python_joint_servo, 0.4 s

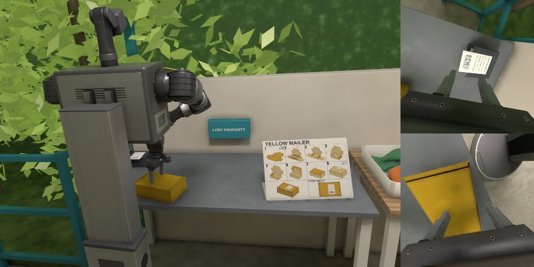R joints 70 -1 -118 100 -58 -29 110, 351 13 912, 6 13 -99, -98 22 -3, 80. L joints 81 24 -122 60 -43 -2 48, 674 304 958, 28 1 -96, 96 8 28, 50. Torso joints 947. Base. Camera -974 -597 1624, 91 25 -33, 24 -97 -8
right.servo_j([1.223, -0.023, -2.067, 1.737, -1.011, -0.506, 1.915])
right.gripper.move(0.080)
left.servo_j([1.418, 0.413, -2.133, 1.052, -0.756, -0.034, 0.832])
left.gripper.move(0.050)
torso.move(0.947)
base.move(0.000, 0.000, 0.000)

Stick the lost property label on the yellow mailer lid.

right.servo_j([1.222, -0.024, -2.068, 1.733, -1.010, -0.504, 1.912])
left.servo_j([1.392, 0.377, -2.147, 0.943, -0.713, 0.002, 0.779])
torso.move(0.948)
